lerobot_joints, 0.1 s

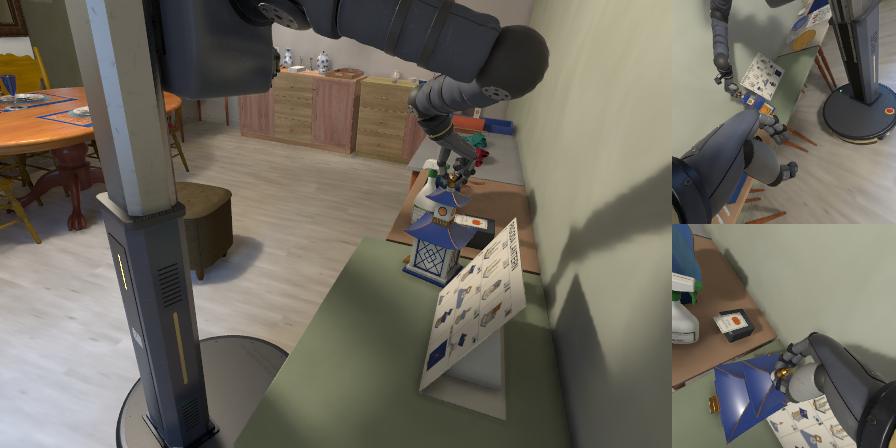R joints 61 63 -91 115 26 -76 105, 495 -328 264, 4 1 -100, 80 -60 3, 9, tips 15 36 124, 23 60 125, 6 60 125, -10 43 56, -22 42 51. L joints 58 75 -61 109 118 -79 -78, 396 295 402, 2 -1 -100, 27 96 0, 36, tips 15 -21 124, 24 -72 125, 6 -72 125, -10 -40 66, -22 -39 59. Torso joints 798. Base. Camera -371 -740 607, 66 59 -47, 69 -72 6
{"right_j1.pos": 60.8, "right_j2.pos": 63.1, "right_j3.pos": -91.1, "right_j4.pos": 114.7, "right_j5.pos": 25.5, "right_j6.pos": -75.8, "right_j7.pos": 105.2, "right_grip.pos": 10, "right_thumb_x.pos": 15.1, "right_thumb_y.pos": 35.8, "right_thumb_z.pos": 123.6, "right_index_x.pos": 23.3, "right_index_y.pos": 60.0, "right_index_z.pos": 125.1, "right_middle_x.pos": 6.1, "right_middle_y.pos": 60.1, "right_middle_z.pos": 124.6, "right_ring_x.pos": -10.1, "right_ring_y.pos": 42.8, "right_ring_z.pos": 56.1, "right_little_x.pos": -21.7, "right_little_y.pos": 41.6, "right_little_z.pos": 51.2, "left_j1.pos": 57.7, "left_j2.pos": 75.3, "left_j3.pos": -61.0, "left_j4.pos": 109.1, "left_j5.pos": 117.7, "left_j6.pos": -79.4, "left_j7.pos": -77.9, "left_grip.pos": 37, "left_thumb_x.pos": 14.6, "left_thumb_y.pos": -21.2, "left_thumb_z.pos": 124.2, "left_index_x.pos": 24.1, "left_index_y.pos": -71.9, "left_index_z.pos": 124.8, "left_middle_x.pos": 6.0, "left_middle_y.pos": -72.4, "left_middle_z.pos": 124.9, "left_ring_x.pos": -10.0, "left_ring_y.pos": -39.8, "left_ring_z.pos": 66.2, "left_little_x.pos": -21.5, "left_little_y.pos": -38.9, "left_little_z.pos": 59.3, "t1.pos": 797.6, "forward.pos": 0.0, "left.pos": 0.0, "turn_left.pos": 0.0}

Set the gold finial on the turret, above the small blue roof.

{"right_j1.pos": 58.8, "right_j2.pos": 53.5, "right_j3.pos": -85.4, "right_j4.pos": 107.9, "right_j5.pos": 33.1, "right_j6.pos": -96.4, "right_j7.pos": 123.6, "right_grip.pos": 0, "right_thumb_x.pos": 18.5, "right_thumb_y.pos": 60.4, "right_thumb_z.pos": 112.8, "right_index_x.pos": 21.0, "right_index_y.pos": 46.8, "right_index_z.pos": 119.9, "right_middle_x.pos": 5.2, "right_middle_y.pos": 48.7, "right_middle_z.pos": 119.4, "right_ring_x.pos": -10.3, "right_ring_y.pos": 43.0, "right_ring_z.pos": 56.1, "right_little_x.pos": -21.9, "right_little_y.pos": 41.5, "right_little_z.pos": 51.6, "left_j1.pos": 57.7, "left_j2.pos": 75.2, "left_j3.pos": -61.0, "left_j4.pos": 109.0, "left_j5.pos": 117.7, "left_j6.pos": -79.4, "left_j7.pos": -77.8, "left_grip.pos": 37, "left_thumb_x.pos": 14.8, "left_thumb_y.pos": -21.2, "left_thumb_z.pos": 124.2, "left_index_x.pos": 24.1, "left_index_y.pos": -72.0, "left_index_z.pos": 124.8, "left_middle_x.pos": 6.0, "left_middle_y.pos": -72.4, "left_middle_z.pos": 124.8, "left_ring_x.pos": -10.0, "left_ring_y.pos": -39.8, "left_ring_z.pos": 66.3, "left_little_x.pos": -21.5, "left_little_y.pos": -39.0, "left_little_z.pos": 59.4, "t1.pos": 797.6, "forward.pos": 0.0, "left.pos": 0.0, "turn_left.pos": 0.0}
